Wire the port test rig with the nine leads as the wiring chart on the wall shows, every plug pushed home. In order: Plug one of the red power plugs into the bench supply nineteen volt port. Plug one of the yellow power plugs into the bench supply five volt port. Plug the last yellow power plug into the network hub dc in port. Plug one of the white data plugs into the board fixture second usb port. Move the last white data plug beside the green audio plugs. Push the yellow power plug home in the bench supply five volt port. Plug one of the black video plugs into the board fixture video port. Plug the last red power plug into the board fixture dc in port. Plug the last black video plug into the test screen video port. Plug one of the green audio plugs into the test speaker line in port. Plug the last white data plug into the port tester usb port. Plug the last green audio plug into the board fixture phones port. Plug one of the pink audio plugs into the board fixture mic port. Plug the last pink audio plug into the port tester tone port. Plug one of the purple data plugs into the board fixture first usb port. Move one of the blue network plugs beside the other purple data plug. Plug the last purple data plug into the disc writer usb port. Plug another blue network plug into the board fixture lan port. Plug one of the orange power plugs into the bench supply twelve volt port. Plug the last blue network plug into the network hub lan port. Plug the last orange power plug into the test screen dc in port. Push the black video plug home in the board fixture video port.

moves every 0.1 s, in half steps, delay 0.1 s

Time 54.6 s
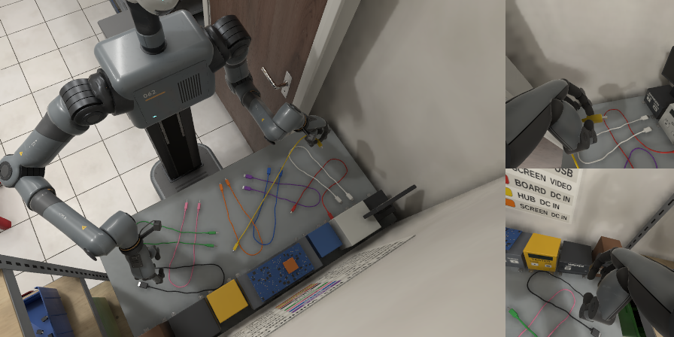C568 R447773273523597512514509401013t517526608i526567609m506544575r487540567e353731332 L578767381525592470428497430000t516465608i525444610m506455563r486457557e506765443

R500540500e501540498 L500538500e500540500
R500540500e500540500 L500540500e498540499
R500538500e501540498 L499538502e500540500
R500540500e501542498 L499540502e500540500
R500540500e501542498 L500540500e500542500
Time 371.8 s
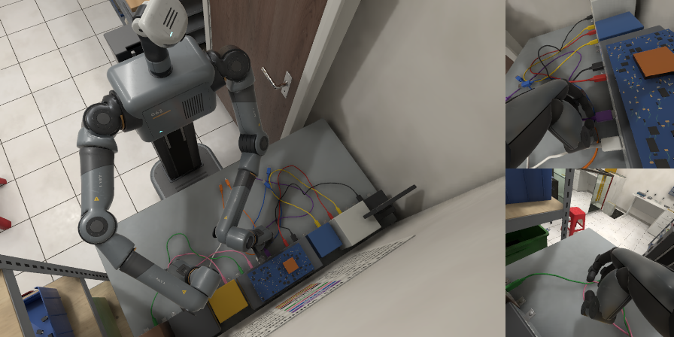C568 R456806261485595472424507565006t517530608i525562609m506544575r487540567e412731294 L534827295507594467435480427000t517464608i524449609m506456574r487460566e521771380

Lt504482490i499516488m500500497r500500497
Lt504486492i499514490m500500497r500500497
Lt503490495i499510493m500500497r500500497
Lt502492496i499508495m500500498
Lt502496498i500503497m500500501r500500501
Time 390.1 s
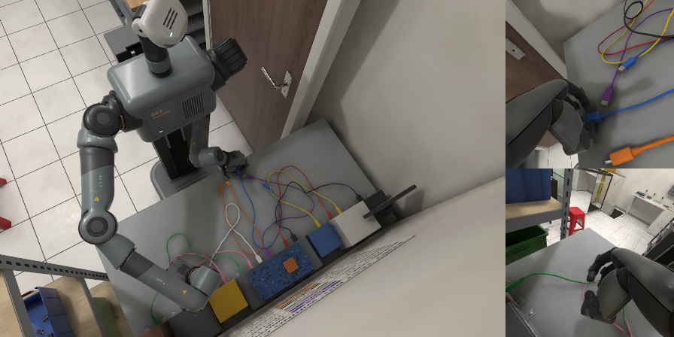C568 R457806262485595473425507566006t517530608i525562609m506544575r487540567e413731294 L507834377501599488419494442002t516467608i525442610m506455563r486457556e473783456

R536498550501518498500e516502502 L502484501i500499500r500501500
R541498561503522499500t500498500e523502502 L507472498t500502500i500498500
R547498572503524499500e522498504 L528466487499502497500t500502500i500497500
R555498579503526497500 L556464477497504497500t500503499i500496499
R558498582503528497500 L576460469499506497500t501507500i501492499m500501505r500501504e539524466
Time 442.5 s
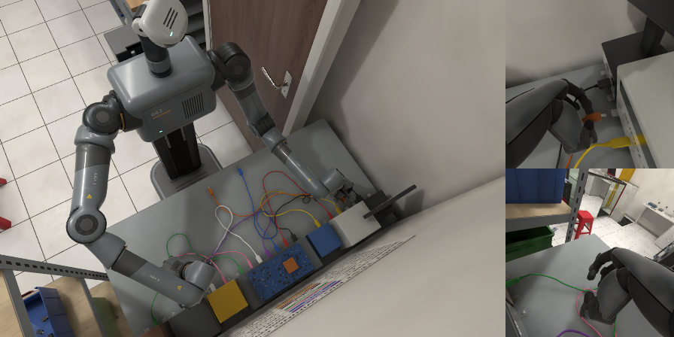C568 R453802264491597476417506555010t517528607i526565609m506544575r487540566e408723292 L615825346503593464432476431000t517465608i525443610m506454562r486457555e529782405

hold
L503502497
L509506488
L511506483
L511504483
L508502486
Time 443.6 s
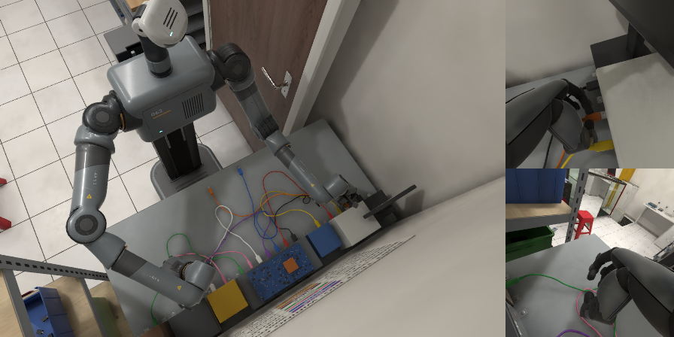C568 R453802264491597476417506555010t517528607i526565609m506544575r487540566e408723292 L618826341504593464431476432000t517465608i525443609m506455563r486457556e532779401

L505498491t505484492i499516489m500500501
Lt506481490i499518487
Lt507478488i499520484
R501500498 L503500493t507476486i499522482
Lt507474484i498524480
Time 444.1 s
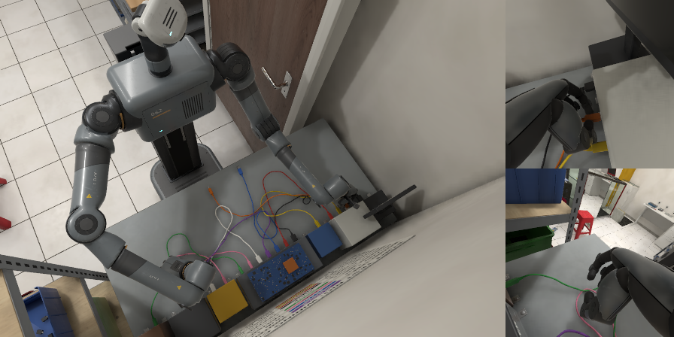C568 R453802264491597476417506555010t517528607i526565609m506544575r487540566e408723292 L619826340504593464431476432000t516465608i525444609m506455563r486457556e533778400

Lt508472482i498525478
R501502498 L502500494
L503500493
L503500486
L505498482
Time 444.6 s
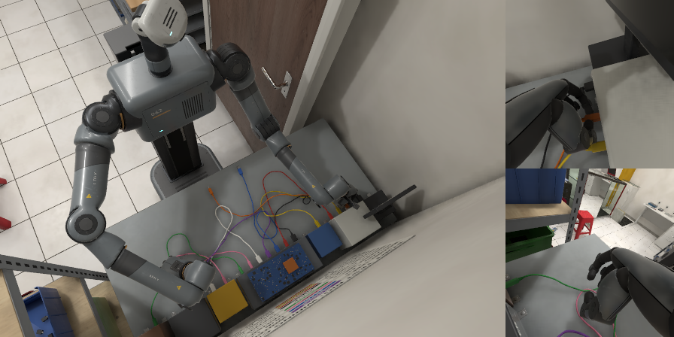C568 R453802264491597476417506555010t517528607i526565609m506544575r487540566e408723292 L618826340504593464431476432000t516465608i525443609m506455564r486457556e533778400

L508498479
L509498476
L511498472
L511498472t508473482i498525479
R501502496 L506500479
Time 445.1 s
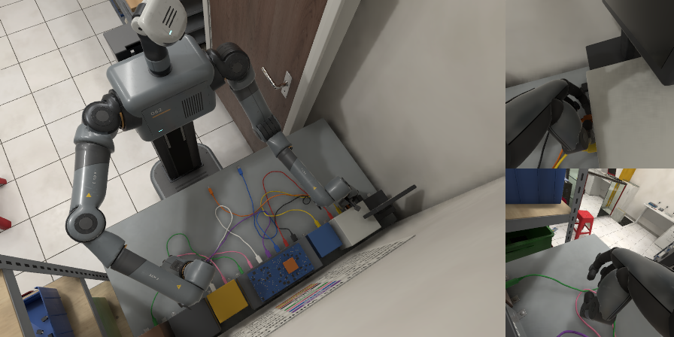C568 R453801264491597476417506555010t517528607i526565609m506544575r487540566e408723292 L620826338504593464431476431000t514464607i525443609m506455564r486457556e534776398

hold
hold
hold
L503500486t507483491i499517489
L502500490t501497499i500504499
L500500496t500501500i500499500
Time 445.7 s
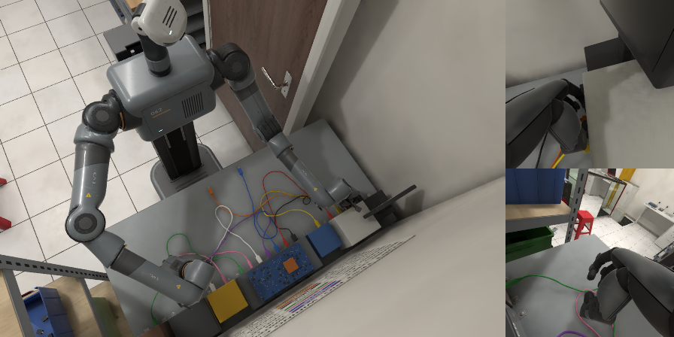C568 R453801264491597476417506555010t517528607i526565609m506544575r487540566e407723292 L620826337504593464431476431000t512464607i525443610m506455564r486457556e534776397

L497500501t500502500i500498500
R503502499 L494500510498502499500t500503500i500498499
L488498519496500499500t500503500i500498499
R502498501 L485498528494500498500t502505500i501495499m500501503r500501503
L486498531494500498500t504504501m500500506r500501505
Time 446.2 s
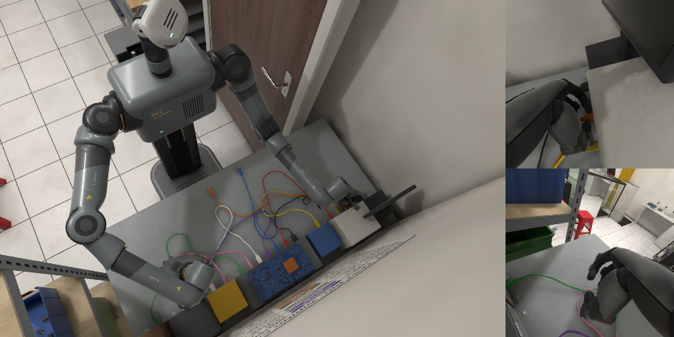C568 R453802264491597477417506555010t517528607i526565609m506544575r487540566e407723292 L619826338504593463430476433002t511466607i525440610m506455564r486457556e532778400

L492498521496500499500t504503501i500497500m500500506r500501505
Lt503501501i500501500m500500506r500501505
L498500499t502501500i500501500m500500505r500501505
L499500497m500501504r500501504
R497500501 L499500497t501500500m500500503r500501503
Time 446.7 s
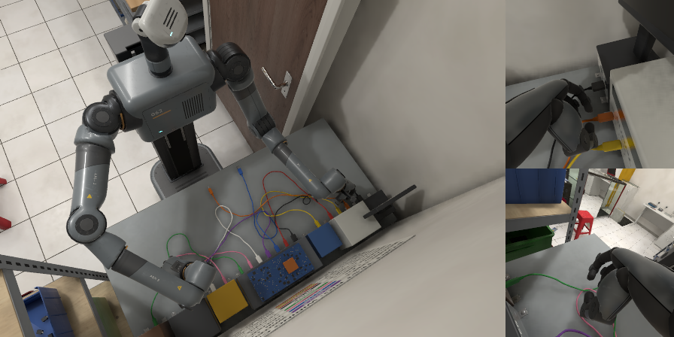C568 R454802264491597476417506555010t517528607i526565609m506544575r487540566e408723292 L617825343505591459430474433008t516470608i525437609m506456572r487459563e529782405

Lr500501502
L497492501t500503500i500497500m500500501
L497480501t500503500
L495462509503504499500
L487444516503510497500
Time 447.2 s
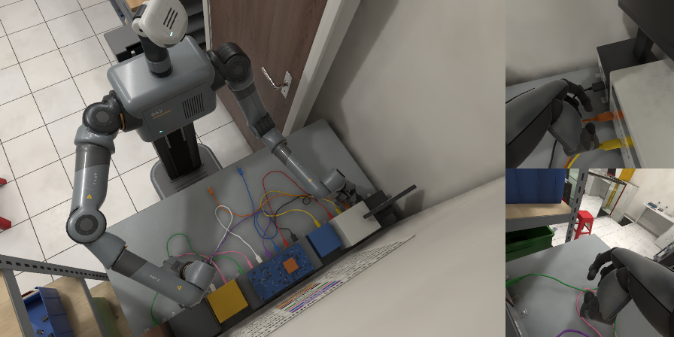C568 R453802264491597476417506555010t517528607i526565609m506544575r487540566e408723292 L616823343505591460430474433011t517473607i526435609m506456575r487460567e529782405

L478430524508522495500e497512535
L470420527514538491500
L467420526516546487500
L468426522515546484500
L476448517511536487500
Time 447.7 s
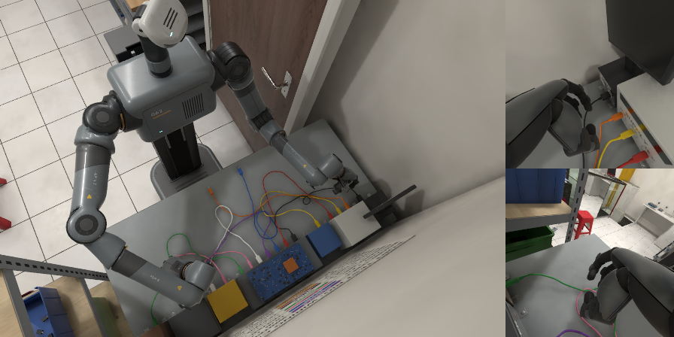C568 R453802264491597477417506555010t517528607i526565609m506544575r487540566e408723292 L610804349503594467413486452012t517473607i526434609m506456575r487460567e528785414

L489478506506518496500
hold
hold
hold
hold
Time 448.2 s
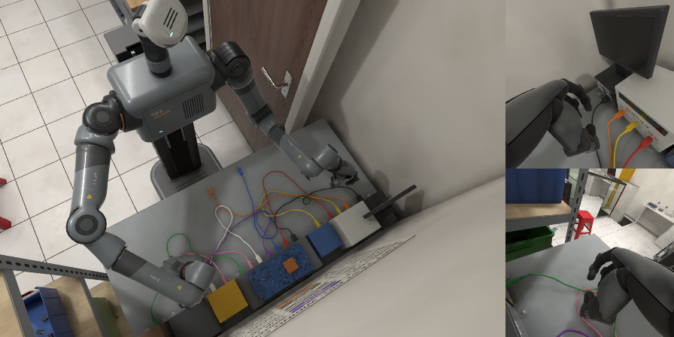C568 R453802264491597476417506555010t517528607i526565609m506544575r487540566e408723292 L607798351503596471406493466012t517473607i526434609m506456575r487460567e528785419

hold
L496502500502502501500
L488508498505510504500
L476518495508520507500
L462526494511532511500
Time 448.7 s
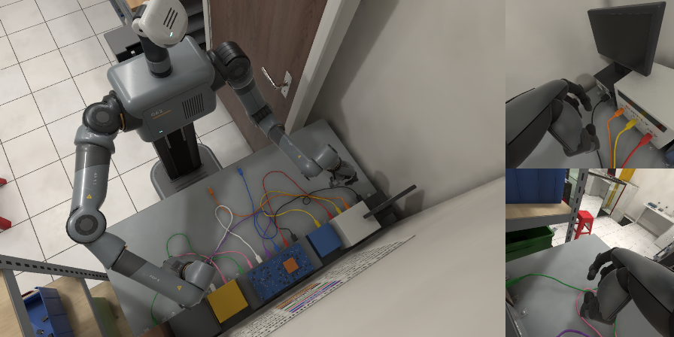C568 R453802264491597476417506555010t517528607i526565609m506544575r487540566e408723292 L606798351501596473405492469012t517473607i526434609m506456575r487460567e528785419

L447532492515544517500
L434538494518554520500
L422540496518562520500
L409544497517572522500e482508523
L399542500517582524500e481508523
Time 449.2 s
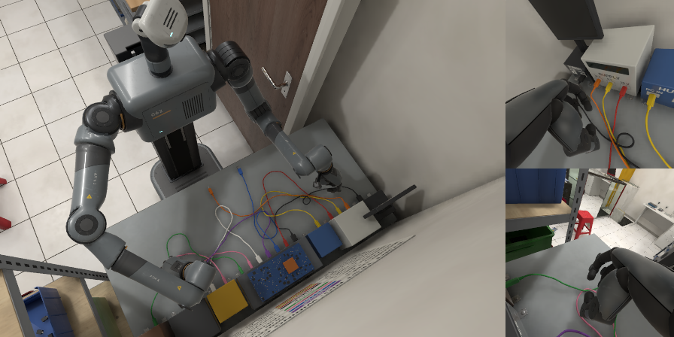C568 R453802264491597476417506555010t517528607i526565609m506544575r487540566e408723292 L589808350478597492403479511012t517473607i526434609m506456575r487460567e526787425

L391538505512590524500e482506525
L386534512508596524500e482506530
L385530516503598525500e483504528
L385524520500598523500e481504527
L386518523493598523500e481504527
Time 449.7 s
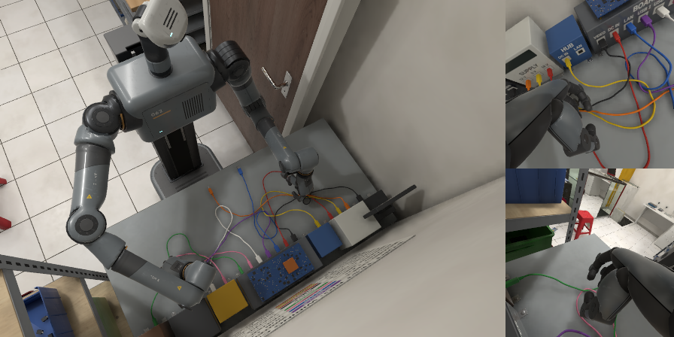C568 R453802264491597476417506555010t517528607i526565609m506544575r487540566e408723292 L559817353466590527450458576012t517473607i526434609m506456575r487460567e521788432

L392512525487594523500e481502527
L400506526482588523500e482502525
L409502525479580522500e482502523
L420500523477572521500e486500520
L430498520478562519500e487500516
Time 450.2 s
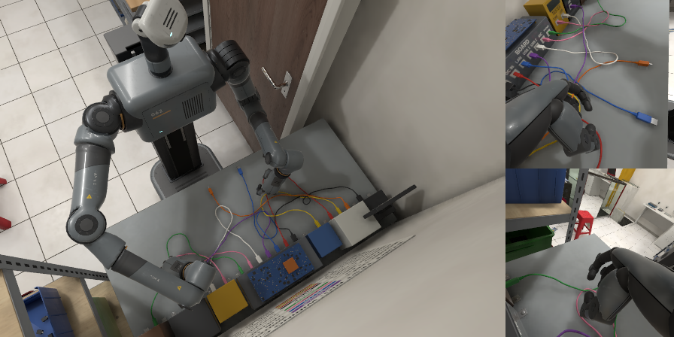C568 R453802264491597477417506555010t517528607i526565609m506544575r487540566e408723292 L531820360479590539533469589012t517473607i526434609m506456575r487460567e515789440

L444496517481550516500e489500513
L456496513484538513500
L469496507487524510500
L483498504493514506500
hold
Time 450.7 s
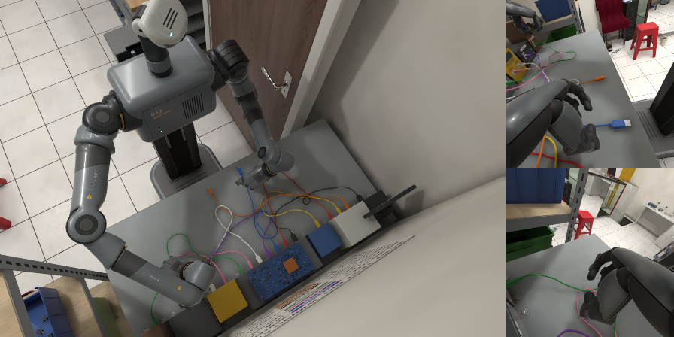C568 R453802264491597476417506555010t517528607i526565609m506544575r487540566e408723292 L517819364483593531570489571012t517473607i526434609m506456575r487460567e513789444

hold
L499502502
L493516512e505494519
L489532522500502500500e512488535
L488536525e506488534
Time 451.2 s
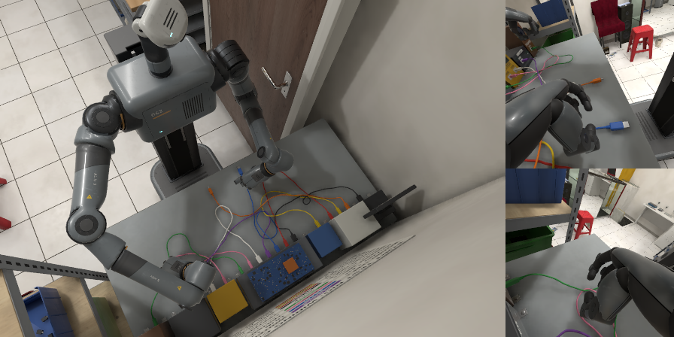C568 R453802264491597477417506555010t517528607i526565609m506544575r487540566e408723292 L515820365482594530573492568012t517473607i526434609m506456575r487460567e513788446

L489534524500502500500
L488532519500504500500
L492530516
L492528514500502500500
L494524510500504500500
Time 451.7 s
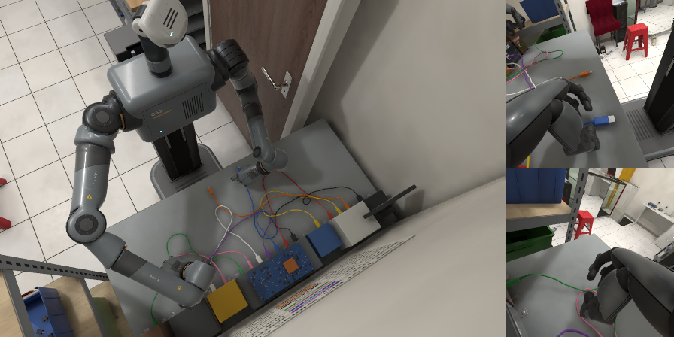C568 R453802264491597476417506555010t517528607i526565609m506544575r487540566e408723292 L512830371483594531575492566012t517473607i526434609m506456575r487460567e513786453

L496520509
L497516507500502500500
hold
hold
L500500500
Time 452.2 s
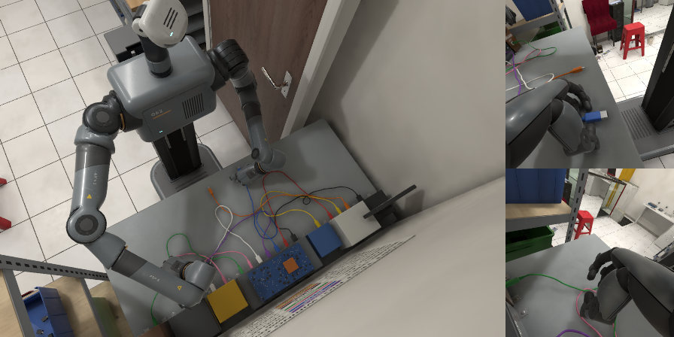C568 R453802264491597476417506555010t517528607i526565609m506544575r487540566e408723292 L511835373484594531576492564012t517473607i526434609m506456575r487460567e512786454

hold
Lt501497500i500503500
Lt500495500i499505500
hold
Lt500497500i500505500
Li499505500
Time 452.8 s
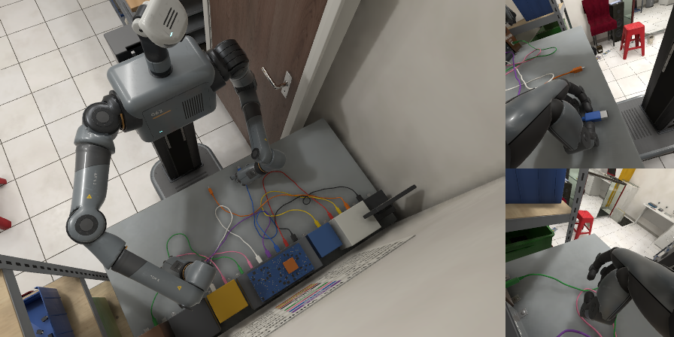C568 R453802264491597476417506555010t517528607i526565609m506544575r487540566e408723292 L511835373484594531576492564005t517469608i525438609m506456575r487460567e512786454

Lt500499500i499505500
Lt501499498i500504497
Lt502487493i499513491m500500497r500500498
Lt504477487i498520484r500500497
Lt504475486i498522483m500500497
